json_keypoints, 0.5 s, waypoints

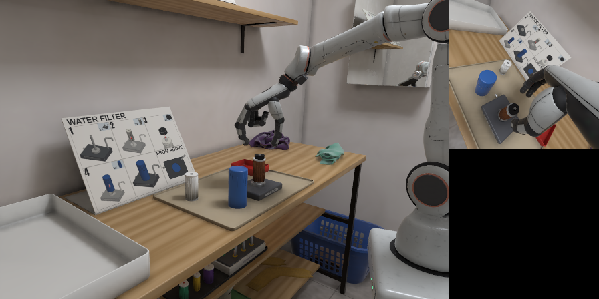R 538 -215 1005, -1 0 -100, 98 19 -1, 73, tips 21 19 177, 33 113 178, 9 113 177, -14 57 94, -30 55 85. Base. Camera 283 806 1240, 34 -91 -25, -94 -35 2
{"arm": {"points": [539.1, -215.7, 1125.1, 492.8, -224.2, 1005.4, 583.7, -206.7, 1004.8], "thumb": [21.5, 19.3, 176.7], "index": [33.3, 113.1, 177.7], "middle": [8.8, 113.2, 177.4], "ring": [-13.9, 56.9, 93.7], "little": [-30.1, 55.3, 84.8]}, "base": [0.0, 0.0, 0.000]}

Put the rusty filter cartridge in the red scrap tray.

{"arm": {"points": [540.8, -214.4, 1114.1, 496.7, -222.4, 995.0, 579.6, -206.6, 993.2], "thumb": [21.5, 24.3, 176.7], "index": [33.3, 108.1, 177.7], "middle": [8.8, 109.2, 177.4], "ring": [-14.0, 56.6, 93.4], "little": [-29.5, 55.5, 84.6]}, "base": [-0.1, -0.3, 0.000]}
